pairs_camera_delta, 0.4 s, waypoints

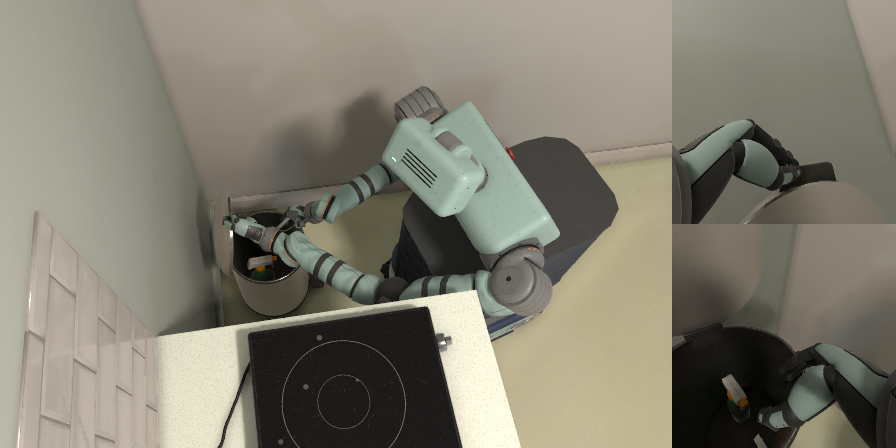R -143 18 1770, -37 73 58, -51 -68 53, 50, tips 13 8 104, 18 70 106, 4 71 105. L -277 -23 1527, -63 -39 67, 71 8 70, 0, tips 15 -30 104, 18 -37 104, 2 -41 105. Camera 1976, 2 -45 -89

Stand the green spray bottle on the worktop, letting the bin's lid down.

R: position x=-21 y=+21 z=+17 rotation rx=+1.8 ry=+2.0 rz=+2.4 thumb thumb_x=+0 thumb_y=+0 thumb_z=+0 index index_x=+0 index_y=+0 index_z=+0 middle middle_x=+0 middle_y=-1 middle_z=+0 | L: position x=+0 y=+0 z=+1 rotation rx=-0.1 ry=+0.0 rz=-0.1 thumb thumb_x=-1 thumb_y=-6 thumb_z=-2 index index_x=-1 index_y=+2 index_z=-1 middle middle_x=+2 middle_y=+7 middle_z=-4
